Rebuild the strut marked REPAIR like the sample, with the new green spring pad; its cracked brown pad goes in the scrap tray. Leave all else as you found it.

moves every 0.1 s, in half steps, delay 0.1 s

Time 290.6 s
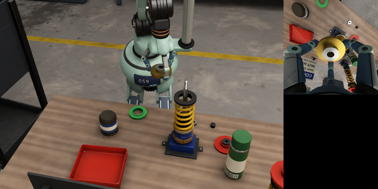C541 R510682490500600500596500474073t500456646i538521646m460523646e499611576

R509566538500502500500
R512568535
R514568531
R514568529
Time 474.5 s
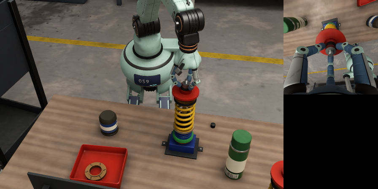C541 R533687475500600500445500583038t500473646i523513646m476513646e508621558

R500500502500454500500
R500500500500408500500
R500500500500392500500
R500500500500394500500
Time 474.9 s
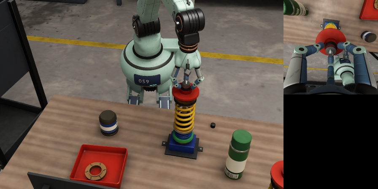C541 R533687475500600500409500542041t500472646i524514646m475515647e508621558

R500500500500394498500
R500500500500392498500
R500500500500394500500
R500500500500392500500
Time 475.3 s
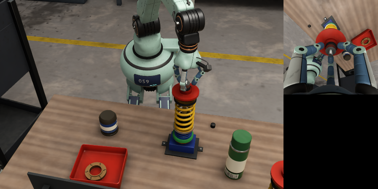C541 R533687475500600500407500463041t500472646i524514646m475515647e508621558

R500500500500392498500
R500500500500394498500
R500500500500394500500
R500500500500392500500
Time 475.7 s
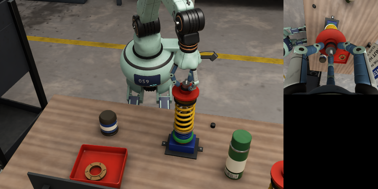C541 R533687475500600500463500407041t500472646i524514646m475515647e508621558

R500500500500392500500
R498500500500392500500
R500500500500394500500
R500500500502394500500
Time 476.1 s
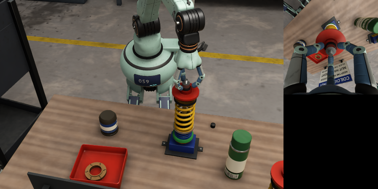C541 R533687475500600500534500406041t500472646i524514646m475515647e508620559

R500500500502394500500
R500500500500392498500
R500500500500394498500
R500500500500394500500
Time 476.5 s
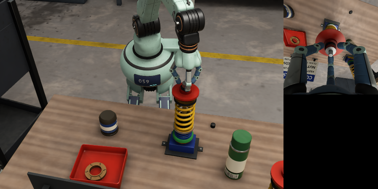C541 R533687475500600500595500469041t500472646i524514646m475515647e508621558

R500500500500392500500
R500500500500394500500
R500500500500394500500
R500500500500394498500
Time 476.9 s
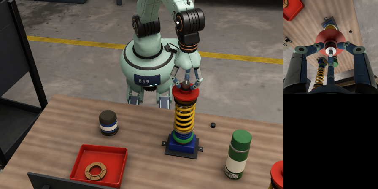C541 R533687475500600500588500548041t500472646i524514646m475515647e508621558

R500500500500392498500t500504499i494496498m507496498
R500500500500394500500t500504500i497498500m504498500
R500500500500394500500i497498501m504498501
R500500500500400500500t500503501i498499501m503498501
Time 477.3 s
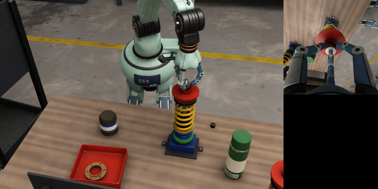C541 R533687475500600500525500597033t500475646i521512646m479512646e508621558

R500500500500436500500t500504500i497498500m504498500
Rt500504500i496498500m505497499
Rt500505500i496498500m505497500
Rt500499500i500499500m501499500
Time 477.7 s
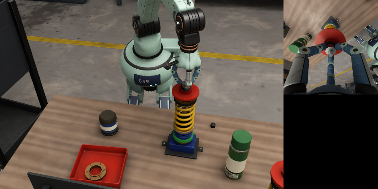C541 R533687475500600500497500600027t500478646i519511647m482511647e508621558

R500500500500508500500t500507497i491495496m510494495
R500500500500546500500t500514493i482490490m519489489
R500500500500586500500t500519490i476487485m524486484
R500500500500602500500t500518491m523486485
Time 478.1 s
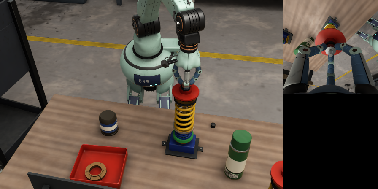C541 R533687475500600500531500595023t500480646i517510646m484510646e508621558

R500498500500606500500i478488486
R500498500500608502500i478488487
R500498500500608502500
R498498500500608500500
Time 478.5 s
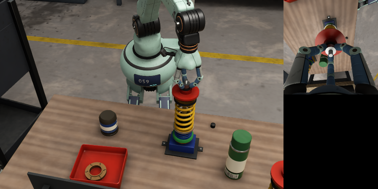C541 R533687475500600500590500543023t500480646i517510646m484510646e508621558

R498498500500606500500
R500498500500606502500
R500498500500606502500
R500498500500606500500
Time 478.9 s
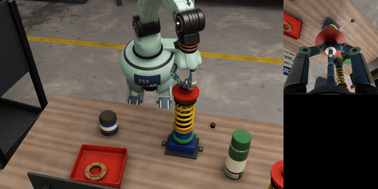C541 R533687475500600500593500464023t500480646i517510646m484510646e508621558

R500498500500608500500
R500498500500608500500
R500498500500608502500
R500498502500606502500
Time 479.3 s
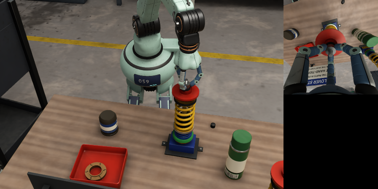C541 R533687475500600500546500411023t500480646i517510646m484510646e508621558

R500498500500606500500
R500498500500606500500
R500498500500606500500
R500498500500608500500
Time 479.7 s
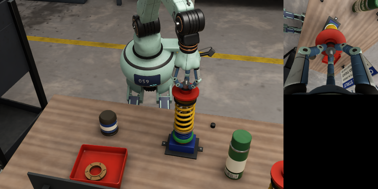C541 R533687475500600500468500405023t500480646i517510646m483509646e508621558

R500498500500608500500
R500498500500608502500
R500498500500606502500
R500498500500606500500
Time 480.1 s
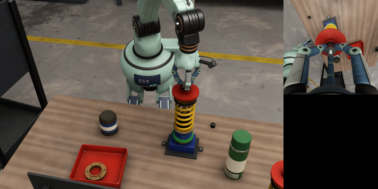C541 R533687475500600500409500459023t500480646i517510646m483509646e508621558

R500498500500608500500
R500498500500608502500
R500498500500606502500t500513494i484490491m518490490
R500498500498606500500t500504498i494496497m506496497
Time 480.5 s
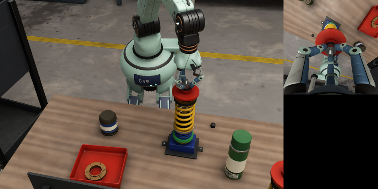C541 R533687475500600500412500547023t500480646i517510646m483510646e508621558

R500498500498602500500t500499500i501500500m499500500
R500498500500562500500t500497500i503502500m498501500
R500500500502520500500t500495500i504503500m496502500
R500500500t500493500i506504500m493504499
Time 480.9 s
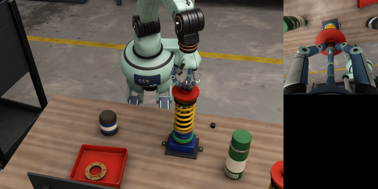C541 R533687475500600500444500583029t500477646i519511646m481511647e508620559

R500500500500500500500t500495501m494504500
Rm496502500
R500500500500480500500
R500500500500438500500
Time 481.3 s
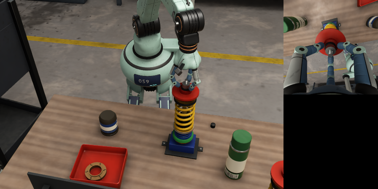C541 R533687475500600500439500579041t500472647i525515646m475514646e508621558

R500500500500404500500
R500500500500394500500
R500500500500394500500
R500500500500394498500
